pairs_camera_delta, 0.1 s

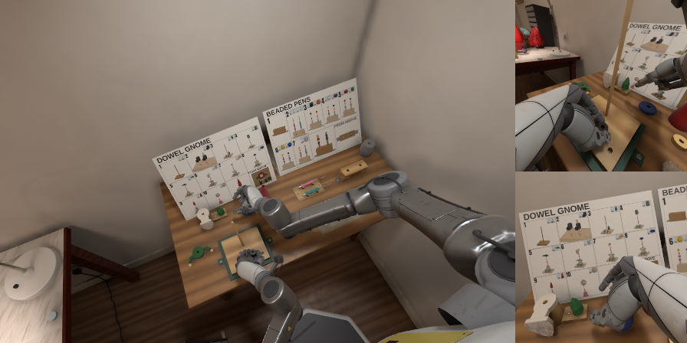R -85 125 990, -61 45 66, -4 -84 53, 25, tips 14 22 134, 17 79 135, 7 47 80, -11 43 71. L -17 294 927, 16 -14 98, 99 7 -15, 7, tips 16 -35 134, 17 -68 135, 7 -48 72, -11 -45 64. Camera 983, -9 -53 -84

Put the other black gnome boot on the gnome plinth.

R: position x=-16 y=+6 z=+8 grip=+1 thumb thumb_x=+0 thumb_y=+0 thumb_z=+0 index index_x=+0 index_y=+0 index_z=+0 middle middle_x=+0 middle_y=+0 middle_z=+0 ring ring_x=+0 ring_y=+0 ring_z=+1 | L: position x=+0 y=-1 z=+0 grip=-7 thumb thumb_x=+0 thumb_y=-3 thumb_z=-1 index index_x=+0 index_y=+3 index_z=+0 middle middle_x=+0 middle_y=+0 middle_z=+0 ring ring_x=+0 ring_y=+0 ring_z=+0
